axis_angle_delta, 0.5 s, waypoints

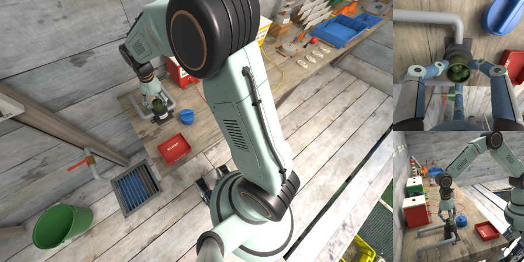R 500 144 126, -1 -2 -100, -94 34 0, 44, tips 0 -29 146, 25 14 146, -27 17 146. Base. Camera 31 179 645, 40 -22 -89, -48 -88 0

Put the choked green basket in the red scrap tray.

position: -1.1 0.1 8.2; rotation: 0.01 -0.07 1.00 1.5; gripper: 3.0; thumb: 0.0 1.8 -0.7; index: -2.0 -1.1 -0.9; middle: 2.1 -1.3 -0.9
base: 0.0 0.0 0.0
